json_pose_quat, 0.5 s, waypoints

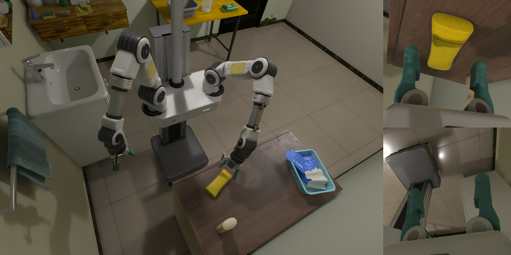R 269 -400 957, 0 0 -100, 0 -100 0, 72. L 498 36 874, 16 -37 -92, 94 34 3, 72. Camera 696 -326 1741, -48 30 -83, 43 90 7
{"right": {"position": [0.269, -0.400, 0.957], "rotation": [0.001, -1.000, 0.000, 0.001], "gripper": 0.072}, "left": {"position": [0.498, 0.036, 0.874], "rotation": [0.176, 0.564, 0.800, -0.105], "gripper": 0.072}}

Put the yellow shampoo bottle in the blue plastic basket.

{"right": {"rotation": [0.001, -1.000, -0.001, 0.001]}, "left": {"position": [0.508, 0.009, 0.817], "rotation": [0.169, 0.554, 0.807, -0.119]}}
